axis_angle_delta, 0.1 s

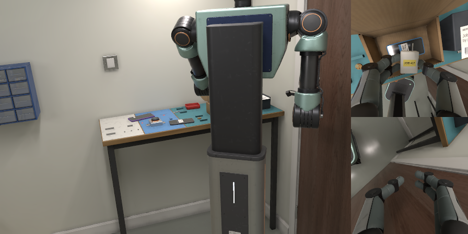R 443 -204 92, 49 14 -86, 87 0 50, 22, tips 0 -20 146, 12 19 147, -12 19 147. L 619 203 125, 28 -4 -96, 32 -94 14, 34, tips 0 25 145, 12 -25 146, -12 -26 146. Base. Camera -1231 -238 639, 87 37 -32, 36 -93 -8

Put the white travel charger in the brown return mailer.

right position: 0.0 0.0 0.0; rotation: 1.00 -0.01 0.07 0.1; gripper: 2.2; thumb: 0.0 -0.1 0.0; index: 0.0 0.0 0.0; middle: 0.0 0.0 0.0
left position: 0.3 0.1 -0.6; gripper: 1.9; thumb: 0.0 -0.9 -0.3; index: 0.0 1.0 -0.3; middle: 0.0 0.8 -0.2
base: 0.0 0.0 0.0
